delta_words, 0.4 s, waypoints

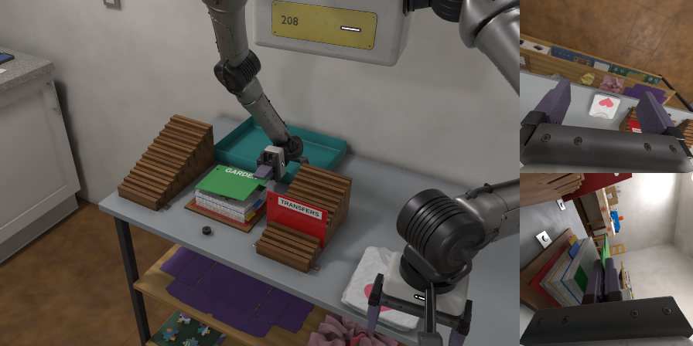R 2 849 1192, -50 5 -86, -11 -99 1, 2. L 206 556 434, 0 100 0, -92 0 40, 94. Base. Camera 943, 0 57 82, 100 0 0

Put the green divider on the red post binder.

R left 2 up 7 away 2 tipnear 5 tipright 6 close 2 L right 0 B500500500
